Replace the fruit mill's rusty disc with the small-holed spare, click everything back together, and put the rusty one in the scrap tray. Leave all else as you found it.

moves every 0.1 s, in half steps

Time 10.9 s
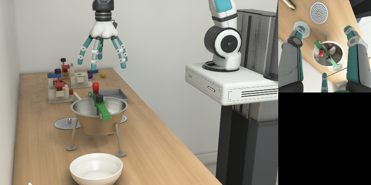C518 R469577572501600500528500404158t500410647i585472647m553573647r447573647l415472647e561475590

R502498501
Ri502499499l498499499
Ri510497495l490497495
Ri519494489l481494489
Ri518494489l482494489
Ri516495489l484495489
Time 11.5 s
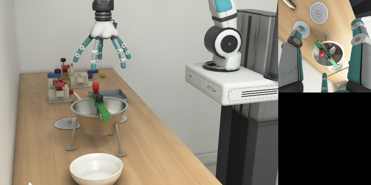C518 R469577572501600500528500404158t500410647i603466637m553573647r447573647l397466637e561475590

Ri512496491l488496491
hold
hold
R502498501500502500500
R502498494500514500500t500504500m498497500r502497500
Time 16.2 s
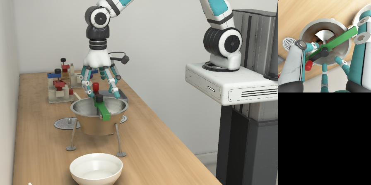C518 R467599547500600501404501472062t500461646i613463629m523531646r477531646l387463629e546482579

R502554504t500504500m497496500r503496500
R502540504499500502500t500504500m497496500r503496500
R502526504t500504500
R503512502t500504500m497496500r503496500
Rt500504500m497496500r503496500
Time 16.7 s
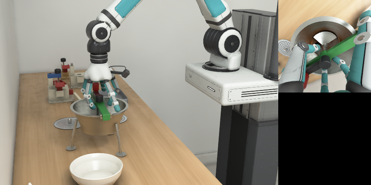C518 R467609547500600500404500472051t500466646i613463629m520527646r480527646l387463629e542484578

R501500503t500504500
R501498503t500504500m497496500r503496500
Rt500504500m497496500r503496500
Rt500504500
Rt500504500m497496500r503496500
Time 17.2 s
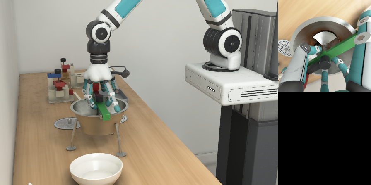C518 R467609547500600500404500472038t500473646i613463629m516522647r484522647l387463629e542484577

Rt500504500m500500499r500500499
Rt500504500m500500499r500500499
Rt500504500
Rt500504500
Rt500508496i499500501m495493497r505493497l501500501
Rt500525484i495502505m485479487r515479487l505502505
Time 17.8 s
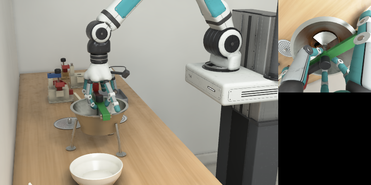C518 R467609547500600500404500472032t500479646i613463629m515521646r485521646l387463629e542484577

Rt500537468i494502505m478469474r522469474l506502505
Rt500539464i494502505m477467471r523467471l506502505
Rt500539464i494502505m478467471r522467471l506502505
R501488503i494502505l506502505
R501480503t500538465i494502505l506502505
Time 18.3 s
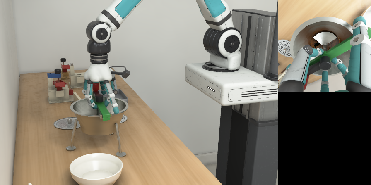C518 R467609547500600500404500472028t500481645i604467637m513520645r487520645l396467637e542484578

R501472503t500538466i494502504l506502504
R501470503
R501468503
R501454503i496501502r520466471l504501502
R502434501i495501503m480466471l505501503
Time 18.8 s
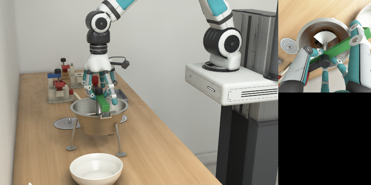C518 R467600547500600500404500472028t500481645i597469641m512521645r488521645l403469641e546482579

R503422502i494502503l506502503
R502430504
R501450503
R499472502i496501502m480465471r519465471l504501502
hold
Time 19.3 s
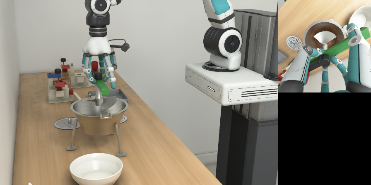C518 R467587547500600500404500472028t500481645i591471644m512521645r488520645l409471644e552479582

hold
hold
hold
R505480503
R509462501m482465471r519465471
R528448490
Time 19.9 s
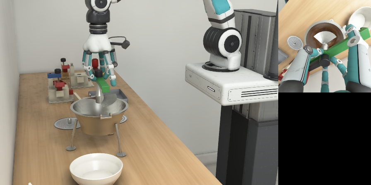C518 R467585547500600500404500472028t500481645i589471645m512520645r488520645l411471645e554478582

R551446481
R575458470
R589476463
R594498459
R590516458
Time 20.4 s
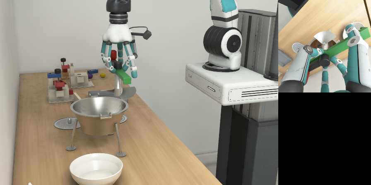C518 R487576538499600501404500471028t500481645i589471645m512520645r488520645l411471645e568474586

R585532458m482465471r518465471
R581542457
R575552458
R567562460
R556572462
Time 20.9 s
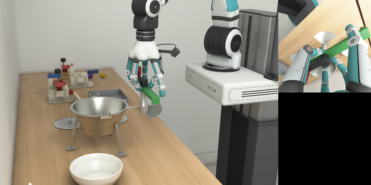C518 R507589526499600501404500472028t500481645i589471645m512520645r488520645l411471645e572474585

R546580463m483464471r517464471
R534586467
R523590469
R512592474
R504590479
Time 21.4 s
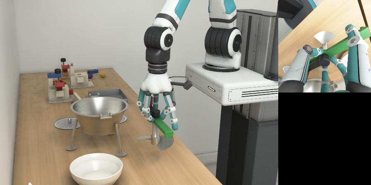C518 R515610518500600501404500472028t500480645i589471645m512519645r488519645l411471645e562478571

R500574486m483465472r516465472
R498554492
R498536499
R501522503
R502510504
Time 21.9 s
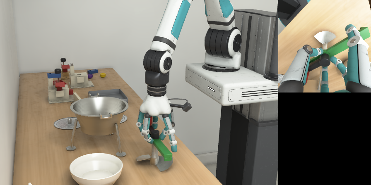C518 R515627514500600501404500472028t500480645i589471645m512519645r487519645l411471645e555483562

hold
Rm485465473
hold
Rt500535473m487470479r513470479
Rt500526483m491476486r509476486
Rt500499501i499501500m506502503r494502503l501501500
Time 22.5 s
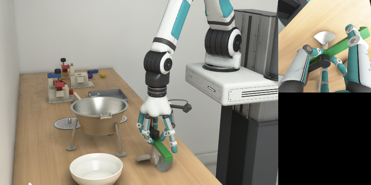C518 R515627514500600501404500472028t500480645i589471645m513519645r488519645l411471645e555483562

Rt500459508i497501501m524528508r476528508l503501501
Rt500440504m534545504r465545504
R501500503t500444500r471541501
Rt500469495m520531494r480531494
Rt500484495m512517494r489517494
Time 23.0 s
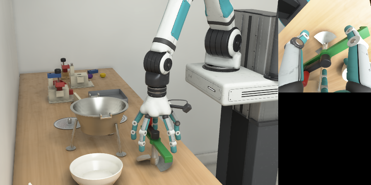C518 R515628514500600501404500472142t500419650i586472646m546563650r454563651l414472646e555483562

Rm507510496
hold
Rt500501499i498501500m500500499r500500499l502501500
R502484501t500511500i495502500m498497500r502496500l505502500
R502466501t500513500i492502500m495494500r504494500l508502500
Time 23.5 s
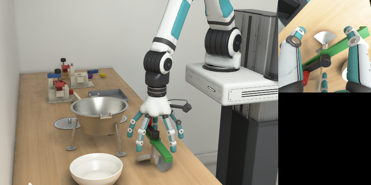C518 R515627514500600501404500472157t500414647i584473647m551571647r449570647l416473647e555483562

R501438503t500511500i491503500m494492500r506492500l509503500
R501416506t500506500i490503500m494491500r506492500l510503500
R495410508t500504500i490503500m494491500r506491500l510503500
R484420513t500504500i490503500m494491500r506491500l510503500
R461436527t500504500i490503500m493491500r507491500l510503500
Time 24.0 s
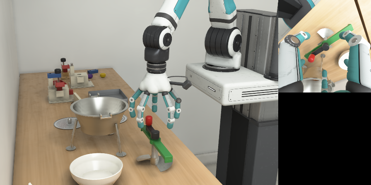C518 R513607516500600500404500472128t500428647i569477647m542558647r458558647l431477647e564477573

R437450545t500505500i489504500m493491500r507491500l511504500
R422464557t500506500i489504500m493491500r507491500l511504500
R416474559t500507500i489504500m493491500r507491500l511504500
R414484561t500508500i489504500m493491500r507490500l511504500
R413490563t500509500i489504500m493490500r507490500l511504500
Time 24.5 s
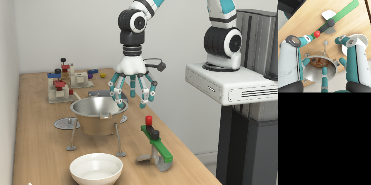C518 R493598529500600500404500472099t500437647i553483647m532544647r468544647l447483647e560477578

R413498563t500509500i489504500m493490500r507490500l511504500
R413504563t500508500i488503500m493490500r507490500l512503500
R418514559t500509500i490503500m497495500r503496500l510503500
R426524554t500510500i495501500m497495500r503496500l505501500
R450530539t500511500i496501500m498497500r502497500l504501500
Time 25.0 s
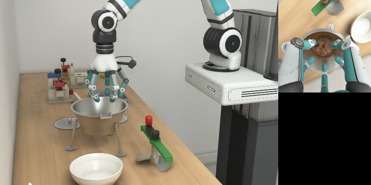C518 R471601544501600500404501472072t500451647i538488647m524533647r476534647l462488647e548481579

R473530523t500511500
R491518511t500509497i485505495m491488495r509488495l515505495
R499506504t500501500i499500500m499500500r501499500l501500500
Rt500501500i500501500m499500500r501500500l500501500
Ri507498502m504505502r496505502l493498502
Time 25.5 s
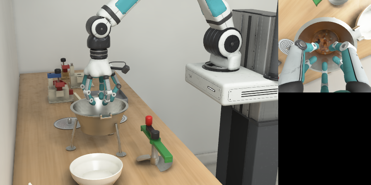C518 R467605547500600500404500472056t500461646i532489646m520528646r480528646l468489646e544483578

Ri504499501l496499501
hold
hold
R501514503t500502500i497501500m498498500r502498500l503501500
R501532503t500504500i495501500m497496500r503496500l505501500
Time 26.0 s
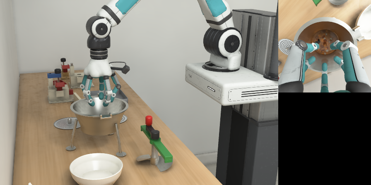C518 R467606547500600500404500472059t500462646i536489647m522530647r478530646l464489647e543483578

R500554500t500504500
R500566500t500504500i495501500m497496500r503496500l505501500
R500568500t500504500i495502500m497496500r503496500l505502500
R501558503t500504500i495502500m497496500r503496500l505502500
R502544504t500504500i495502500m497496500r503496500l505502500
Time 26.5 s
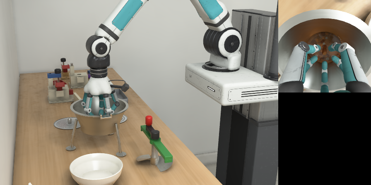C518 R467623547500600501404500472045t500469646i528491647m518524647r482524647l472491647e535489574

R502530504t500504500i495502500m497496500r503496500l505502500
R502514501t500504500i495502500m497496500r503496500l505502500
Rt500504500i495502500m497496500r503496500l505502500
Rt500504500i495502500m497496500r503496500l505502500
Rt500504500i495501500m497496500r503496500l505501500
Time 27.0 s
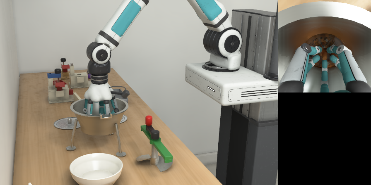C518 R467627547500600500404500472032t500475646i521493647m513519647r486519647l479493647e532491574

Rt500504500i495501500m497495500r503496500l505501500
Rt500504500i495501500m497495500r503496500l506502500
Rt500504500i495502500m497495500r503496500l506502500
Rt500504501i495502500m496495500r503496500l506502500
Rt500505500i494502499m496495499r503495499l506502499
